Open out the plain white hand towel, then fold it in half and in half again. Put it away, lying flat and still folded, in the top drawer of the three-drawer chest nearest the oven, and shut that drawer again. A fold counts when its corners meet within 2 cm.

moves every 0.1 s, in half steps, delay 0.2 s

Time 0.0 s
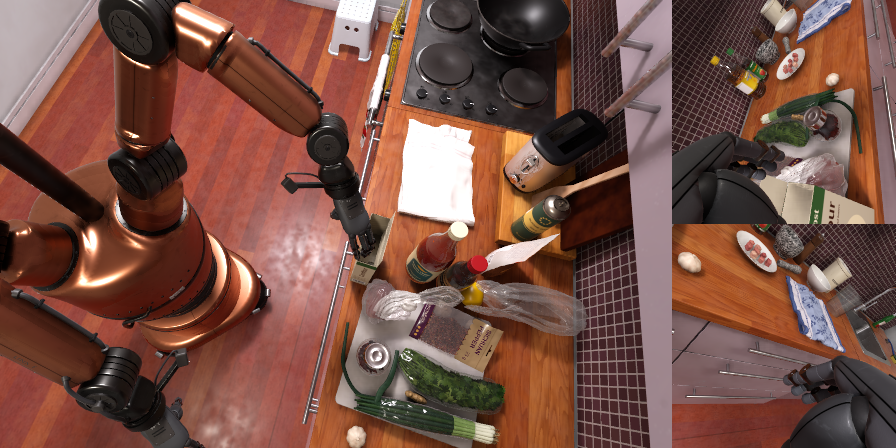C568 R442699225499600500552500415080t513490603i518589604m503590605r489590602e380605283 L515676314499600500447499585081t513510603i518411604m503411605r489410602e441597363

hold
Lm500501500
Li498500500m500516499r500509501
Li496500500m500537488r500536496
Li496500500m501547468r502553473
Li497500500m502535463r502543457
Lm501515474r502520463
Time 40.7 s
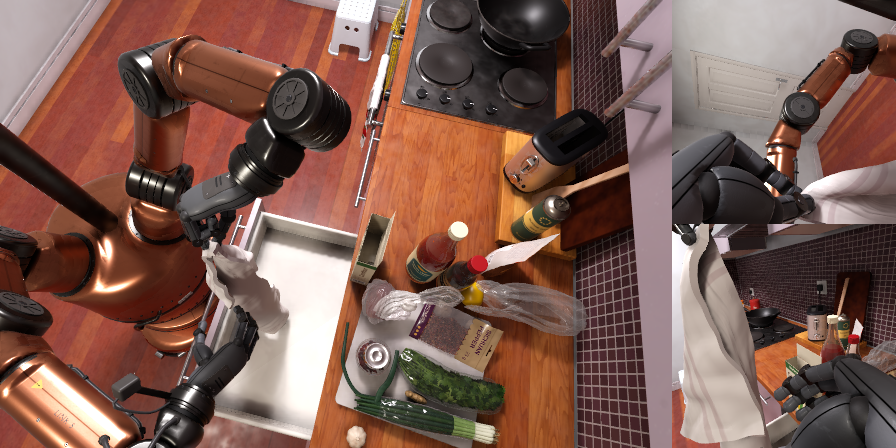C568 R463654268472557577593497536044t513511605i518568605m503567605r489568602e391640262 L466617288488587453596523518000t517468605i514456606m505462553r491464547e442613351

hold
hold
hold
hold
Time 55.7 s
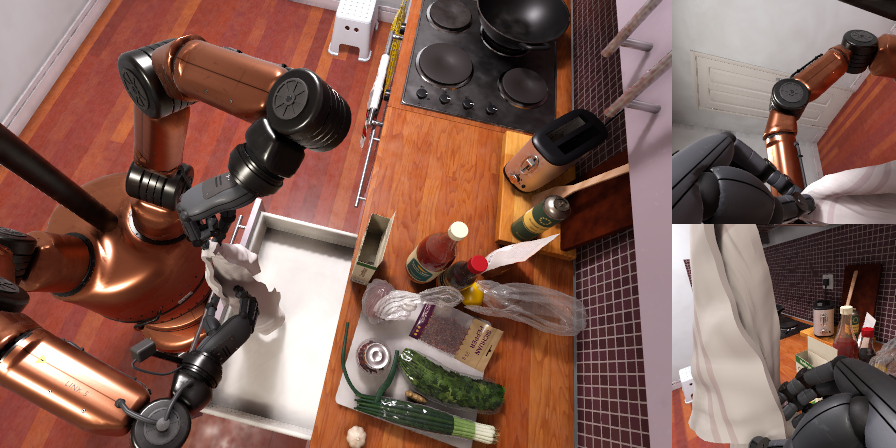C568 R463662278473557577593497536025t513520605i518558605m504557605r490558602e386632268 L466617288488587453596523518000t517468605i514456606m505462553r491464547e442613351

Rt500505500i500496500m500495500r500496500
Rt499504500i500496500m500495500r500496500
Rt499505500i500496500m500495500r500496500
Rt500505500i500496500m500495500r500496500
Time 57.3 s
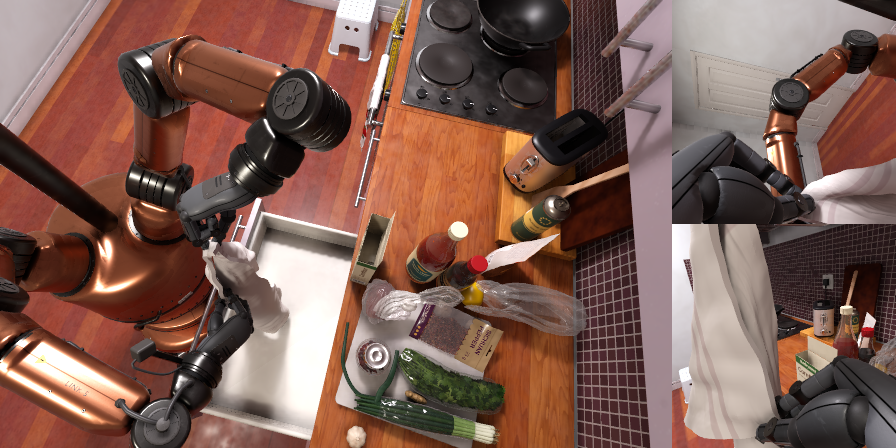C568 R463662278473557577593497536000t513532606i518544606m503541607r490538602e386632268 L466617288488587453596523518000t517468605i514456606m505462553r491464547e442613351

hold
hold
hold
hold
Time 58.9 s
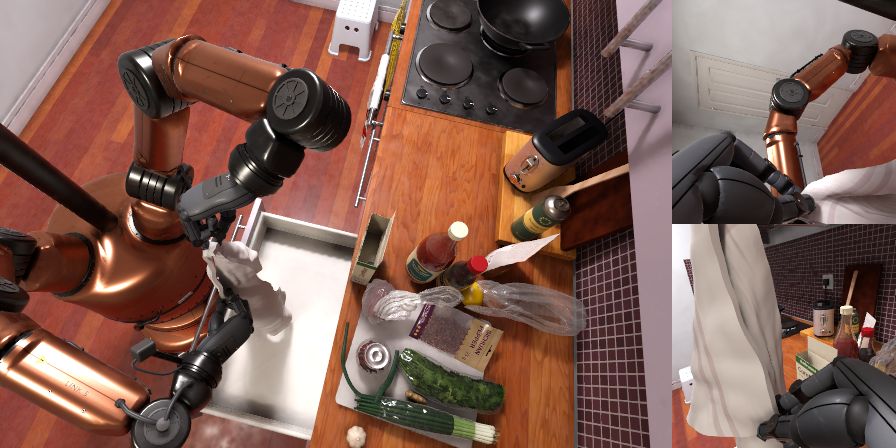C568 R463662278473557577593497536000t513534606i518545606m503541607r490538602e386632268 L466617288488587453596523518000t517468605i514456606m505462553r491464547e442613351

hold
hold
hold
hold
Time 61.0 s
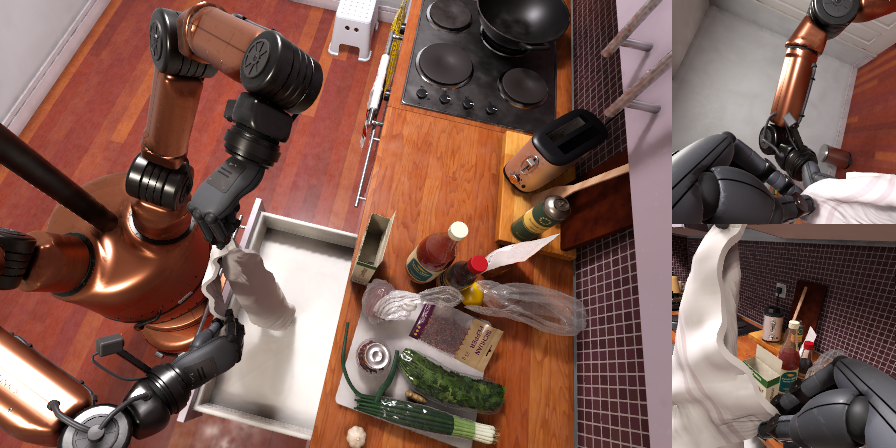C568 R465652268498573568598489514000t513534606i518545606m503541607r490538602e378624271 L471616289501589455565533568000t517468605i514456606m505462553r491464547e445618374

R504480482488514491500 L508496502503464507500
R502478482490514491500t502522491 L508498502504466509500
R504480481489514493500 L510500500504466509500
R506480481487514493500 L511500498504464509500
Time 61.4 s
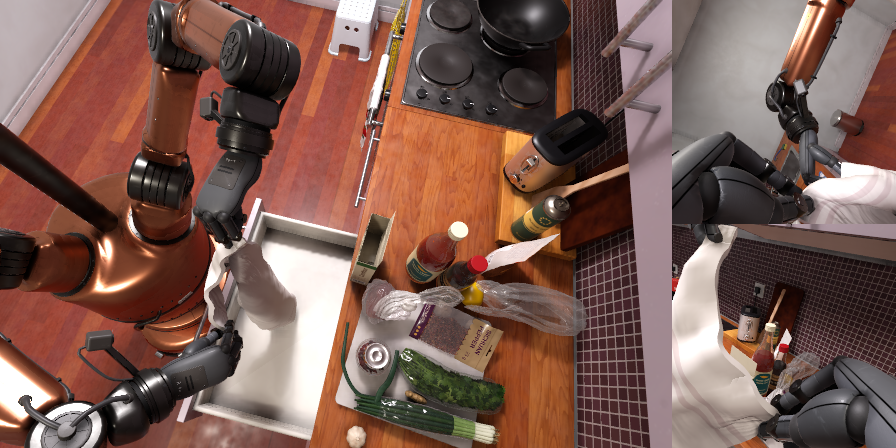C568 R466648263510579561599484505000t513534606i518545606m503541607r490538602e374622273 L473616289507591459542535584000t517468605i514456606m505462553r491464547e442619380

R508478483488514491500 L511498498502464509500
R507478485488512491500 L513498499499466506500
R508478483486510489500 L513502499495466503500
R510478482486508489500 L513502499492466500500
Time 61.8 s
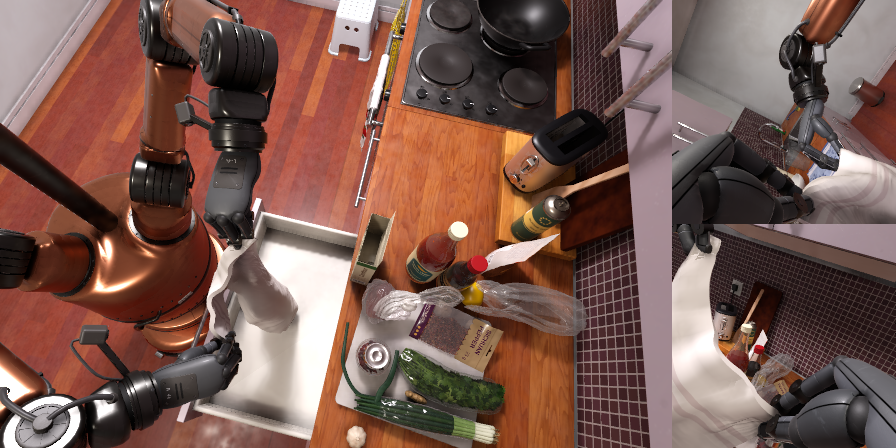C568 R468643259521583551597478496000t513534606i518545606m503541607r490538602e372619275 L476616289511593464513535593000t516468605i514456606m505462553r491464547e438619382

R512478484486508489500 L513502499488466497500
R514478485485508486500 L515502497488466497500
R513478487485506486500e492496498 L515504497488466497500
R513478487487506487500 L515504495488466497500
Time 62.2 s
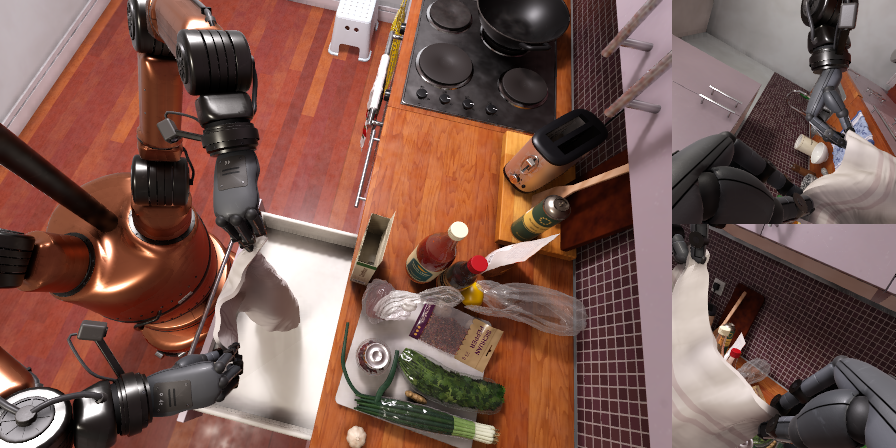C568 R471638254532586540595469492000t513534606i518545606m503541607r490538602e370618276 L479617289521590462489541591000t516468605i514456606m505462553r491464547e433619386

R514476485485508486500 L518504494488464497500
R514478485485508486500 L517504496488464499500
R514478485485508486500 L517506496488466499500
R515478487485508486500 L516506493488466497500
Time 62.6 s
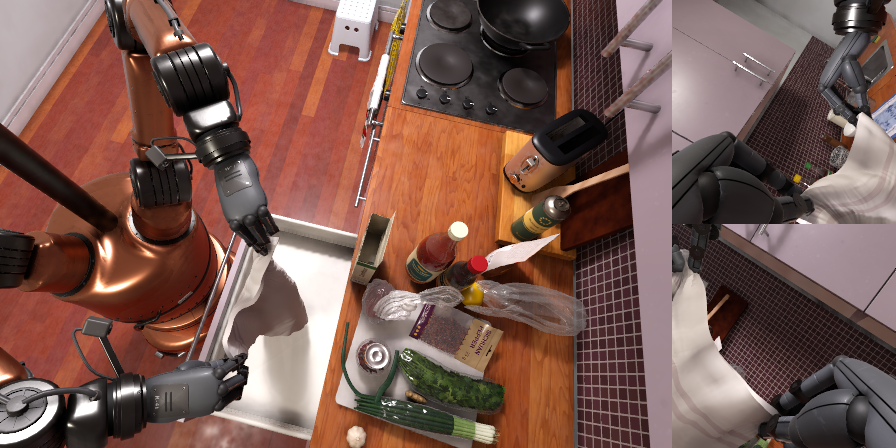C568 R474634251541586530591460492000t513534606i518545606m503541607r490538602e369618277 L483618288532587461470548582000t516468605i514456606m505462553r491464547e425618387

R515478487484508488500 L516504493488466497500
R514478485486508489500 L515504495488466497500
R516480485487508487500 L518504494488466499500
R516480485485508486500 L518504494488464499500
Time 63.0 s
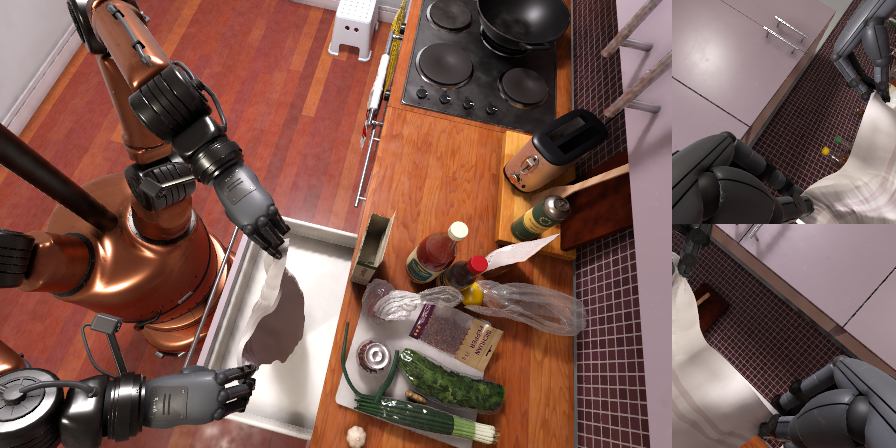C568 R478629247551584516586449492000t513534606i518545606m503541607r490538602e369617278 L488619287544582464449556565000t516468605i514455606m505462553r491464547e414615382

R515482487485508486500 L518506494488464497500
R517484490487506487500 L520508494488466497500e445488426
R519488488486506489500 L522508493490468500500
R523492489490506491500 L525508491492476498500
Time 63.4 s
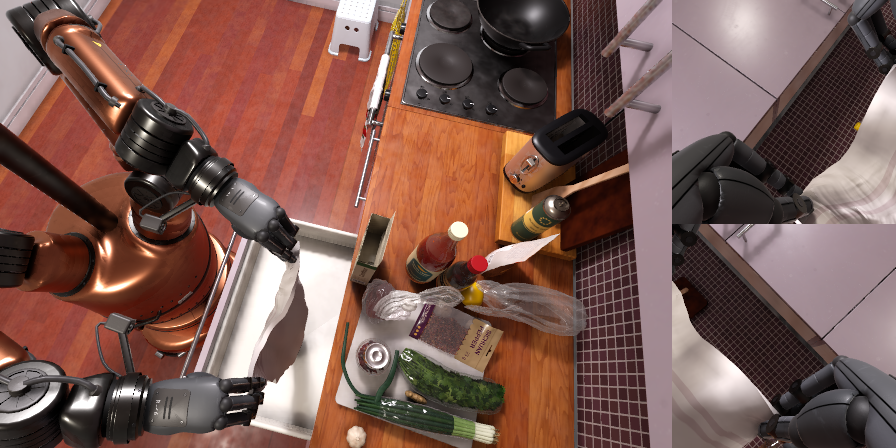C568 R482624244560580503580440494000t513534606i518545606m503541607r490538602e369617278 L492620285554579470435562544000t515468605i514455606m505462553r491464547e400611369

R525496489494504492500 L527510492494486499500
R525500489 L528510494496494499500
R527504492 L528508496499498498500
R528506492500500498500 L530510497
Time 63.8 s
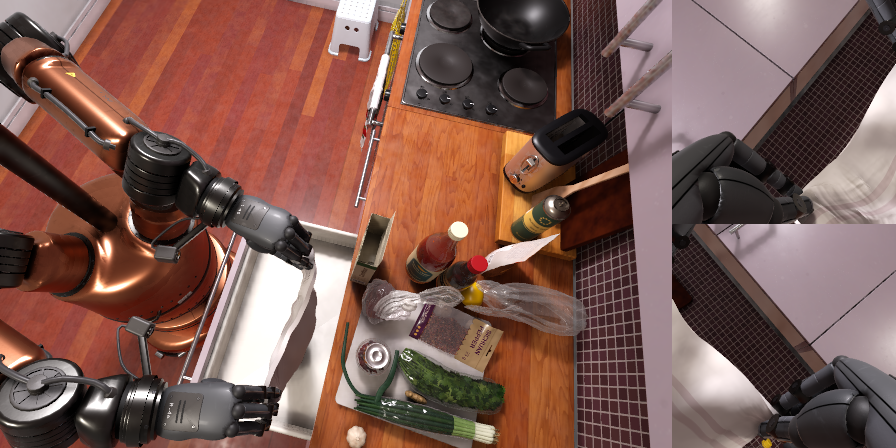C568 R486623241565576496576435496000t513534606i518545606m503541607r490538602e372618278 L497622284559577474430564531000t515468605i514455606m505462553r491464547e394610355

R527508492 L528510494
R526510494500500498500 L528510494499500498500
R528510494500500498500 L526510494
R528510492 L526510494
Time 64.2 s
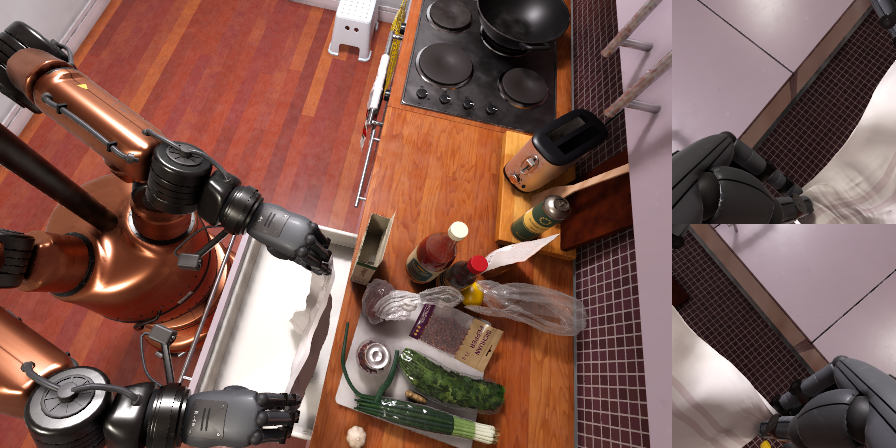C568 R493625239566575496575434496000t513534606i518545606m503541607r490538602e378622276 L504624283560576474430565530000t515468605i514455606m505462553r491464547e397609350

R527510492499500498500 L528510494
R524510495 L524508495499500498500
R517506498500500498500 L515506495
L507502497
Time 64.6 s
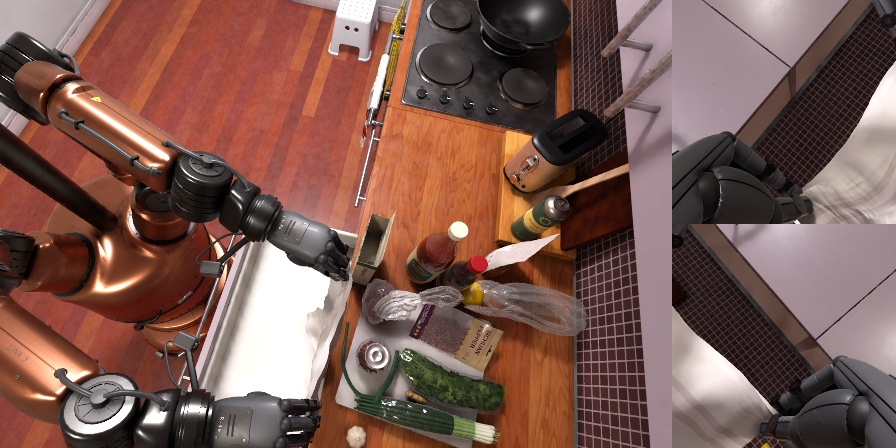C568 R499627237567574496574433496000t513534606i518545606m503541607r490538602e385627274 L510627281561575474431566530000t515468605i514455606m505462553r491464547e400608344

R502500500
L500498502
hold
R498498500
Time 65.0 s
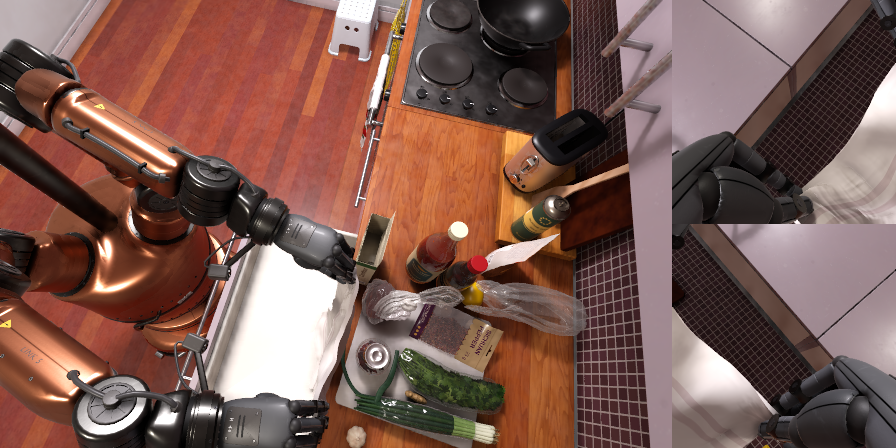C568 R501628237567574496574433496000t513534606i518545606m503541607r490538602e387629274 L511627281561574474432567529000t515468605i514455606m505462553r491464547e400609341

hold
hold
hold
hold
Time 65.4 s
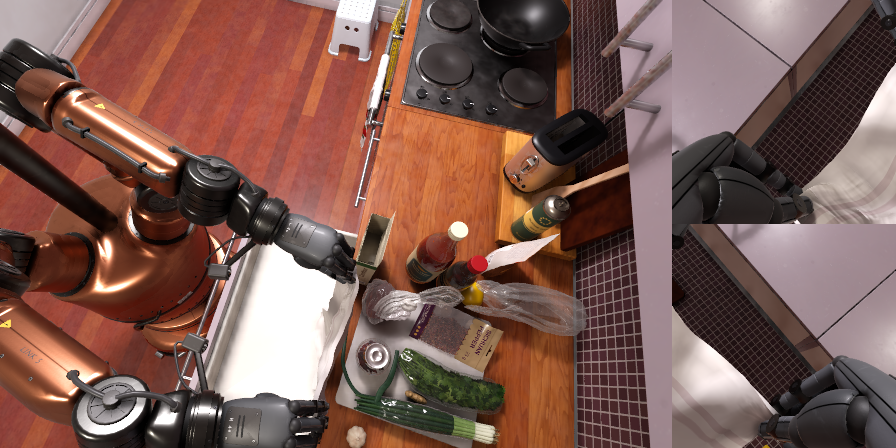C568 R501628237567574496574433496000t513534606i518545606m503541607r490538602e387629274 L512627281561574474432567529000t515468605i514455606m505462553r491464547e400609341

hold
hold
hold
hold
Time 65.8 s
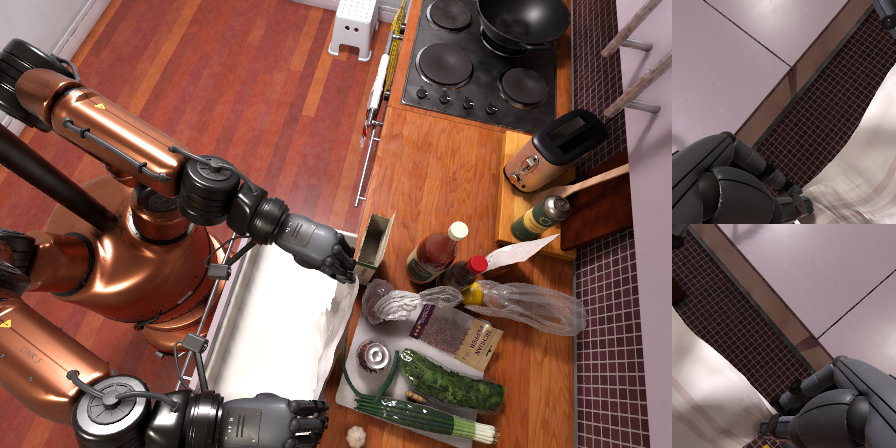C568 R501628237567574496574433496000t513534606i518545606m503541607r490538602e387629274 L512627281561574474432567529000t515468605i514455606m505462553r491464547e400609341

hold
hold
hold
hold
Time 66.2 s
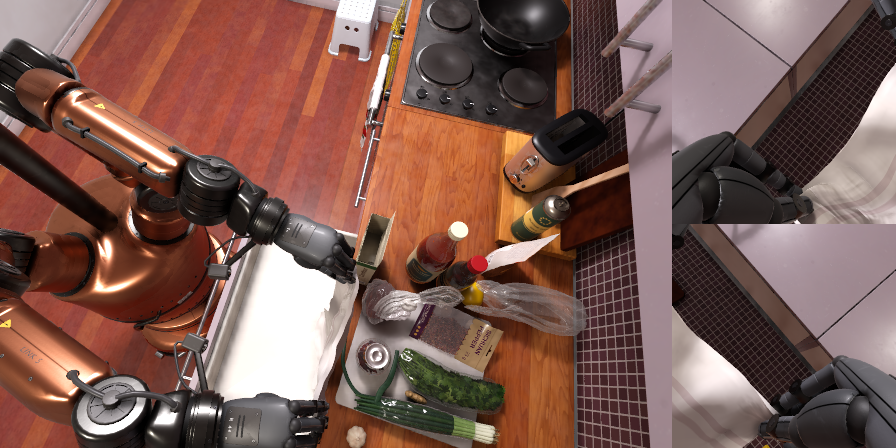C568 R501628237567574496574433496000t513534606i518545606m503541607r490538602e387629274 L512627281561574474432567529000t515468605i514455606m505462553r491464547e400609341

hold
hold
hold
hold
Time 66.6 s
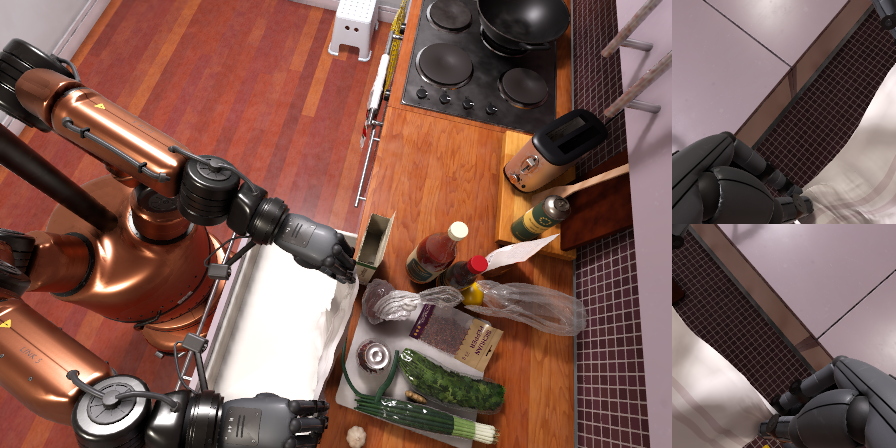C568 R501628237567574496574433496000t513534606i518545606m503541607r490538602e387629274 L512627281561574474432567529000t515468605i514455606m505462553r491464547e400609341

hold
hold
hold
hold
hold
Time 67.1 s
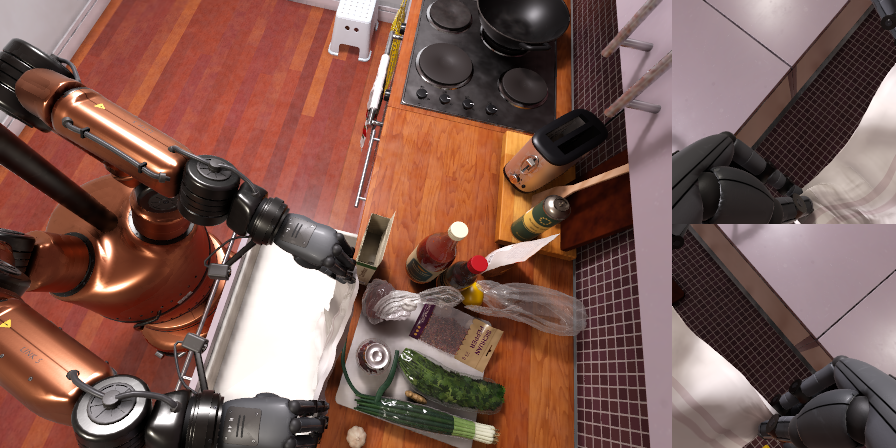C568 R501628237567574496574433496000t513534606i518545606m503541607r490538602e387629274 L512627281561574474432567529000t515468605i514455606m505462553r491464547e400609341

hold
R498492500 L498492500
R496486501 L496486501
R493482503 L491482504
R487480505 L487482505
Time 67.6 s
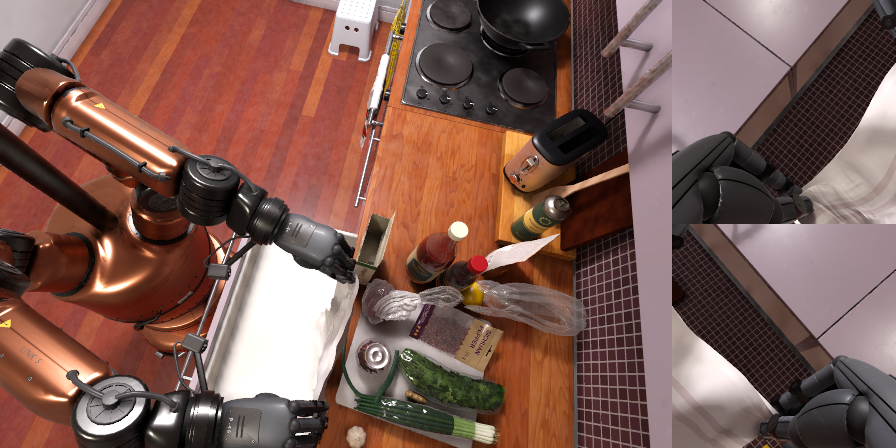C568 R501627237567574496574433496000t513534606i518545606m503541607r490538602e387629274 L511627281561574473432567529000t515468605i514455606m505462553r491464547e401608342

R480494506501500506500 L480494506503500507500
R474508506501500515500 L474508506505500513500
R469514509500500516500 L470514507507500516500
R465516510500500518500 L465516508509500516500
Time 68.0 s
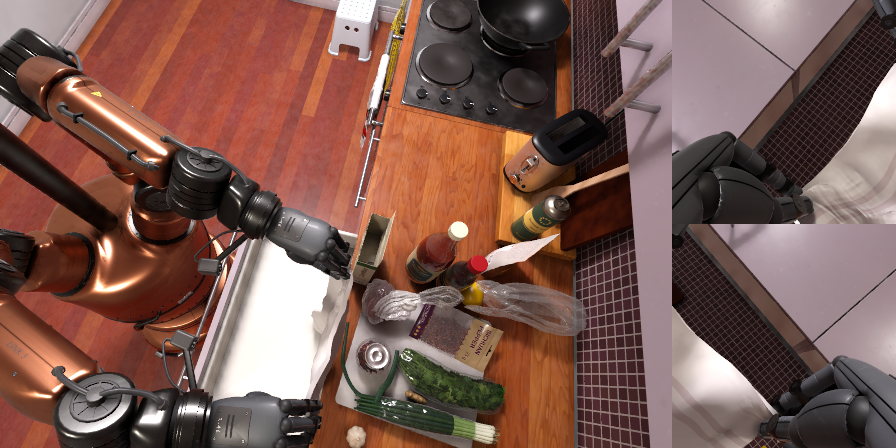C568 R498625238566575496575434496000t513534606i518545606m503541607r490538602e386628275 L509624281560576474430565530000t515468605i514455606m505462553r491464547e401608347

R457514510501500521500 L457514510508500518500
R450512511501500523500 L450512513510500521500
R448514513501500523500 L450512513510500521500
R449514515501500523500 L448512513510500521500
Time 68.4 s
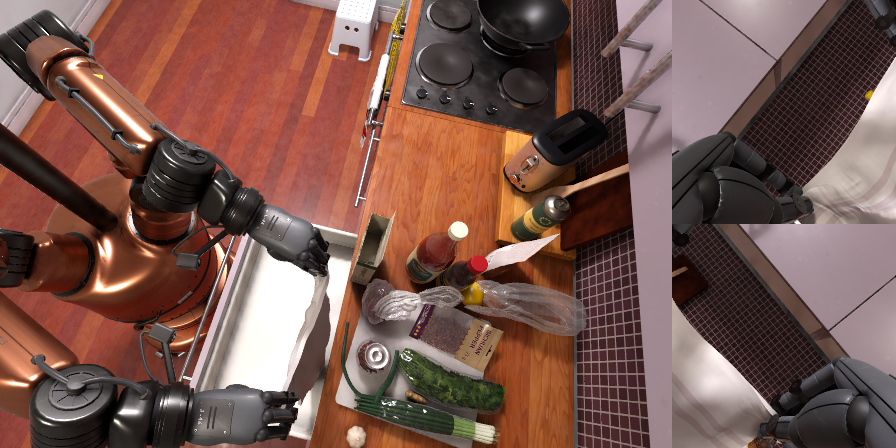C568 R490628240555584497584445495000t513534606i518545606m503541607r490538602e381623278 L500628283550584478423554533000t515468605i514455606m505462553r491464547e403608356

R450512513501500523500 L448512513510500521500
R448512513501500523500 L448512513510500521500
R448514513501500523500 L448514513510498521500
R450514513501500523500e488490526 L448516513510498521500
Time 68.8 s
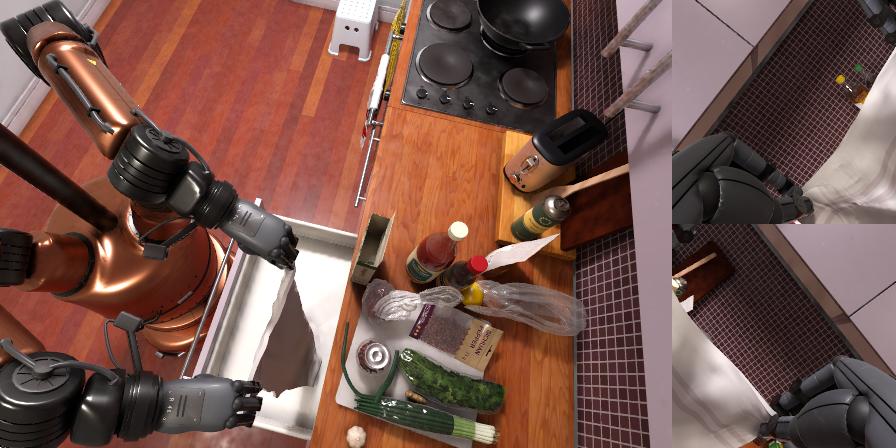C568 R480631242542591497591458495000t513534606i518545606m503541607r490538602e375618283 L490631286538591484416541537000t515468605i514456606m505462553r491464547e402609362

R452520512502500525500e498494528 L452520512509500523500
R458528513502498527500e504498526 L458526511511500525500
R470544507501498531500e520504519 L472542506512500527500
R483556504501500533500e537516517 L483556502514500530500
